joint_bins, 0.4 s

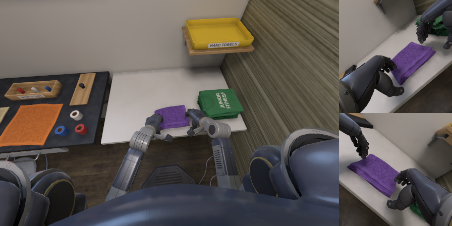R joints 9 -20 -3 115 22 -53 -22, 392 -154 874, 14 15 -98, 97 20 17, 62, tips 15 8 124, 21 85 126, 4 86 125, -13 86 121, -28 88 109. L joints 9 -18 -36 110 -15 -49 15, 379 16 873, 14 -15 -98, -96 21 -17, 62, tips 15 -9 125, 21 -85 125, 4 -85 125, -12 -86 121, -28 -88 109. Torso joints 667. Base. Head -6 60. Camera 98 -7 1511, 50 -5 -87, -11 -99 0

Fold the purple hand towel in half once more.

128 128 128 128 128 128 128 152 128 132 128 128 125 128 128 125 128 128 125 128 129 125 128 128 128 127 128 128 127 129 164 128 128 128 128 128 128 128 128 128 128 128 128 128 128 128 128 128 128 128 128 128
